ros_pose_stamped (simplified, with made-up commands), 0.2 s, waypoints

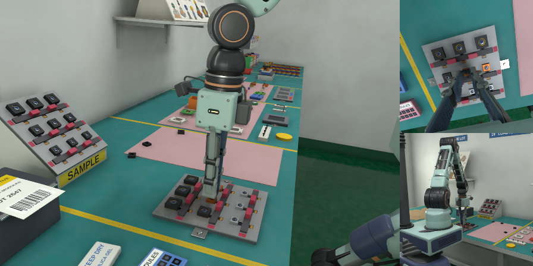R 452 211 44, 1 1 -100, 1 -100 -1, 20. Base. Camera 330 708 330, 28 -90 -34, -94 -32 8
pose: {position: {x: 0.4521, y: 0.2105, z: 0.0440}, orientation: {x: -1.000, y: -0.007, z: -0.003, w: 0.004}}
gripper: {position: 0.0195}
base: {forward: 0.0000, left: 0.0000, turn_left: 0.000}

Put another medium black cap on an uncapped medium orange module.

pose: {position: {x: 0.4521, y: 0.2105, z: 0.0400}, orientation: {x: -1.000, y: -0.007, z: -0.002, w: 0.003}}
gripper: {position: 0.0128}
base: {forward: -0.0001, left: -0.0001, turn_left: 0.000}
